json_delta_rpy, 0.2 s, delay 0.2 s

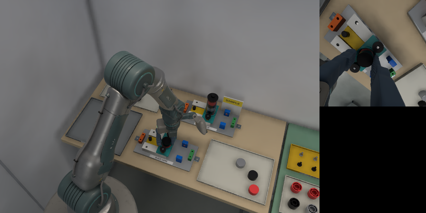R 468 -49 72, 0 1 -100, 65 -76 -1, 44. Base. Camera -148 -421 1261, 50 35 -79, 55 -84 -2

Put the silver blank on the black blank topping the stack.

{"arm": {"position": {"x": 0.8, "y": -0.3, "z": 2.7}, "grip": 0.59}}
